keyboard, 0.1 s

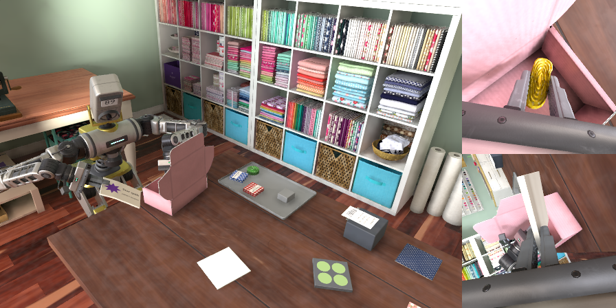R -483 756 1089, 87 46 20, -44 89 -10, 6. L -253 866 1239, 7 83 -55, -99 0 -12, 26. Base. Camera 962, 1 49 87, 100 -2 0

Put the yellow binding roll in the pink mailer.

R> x6 L> f15 x1
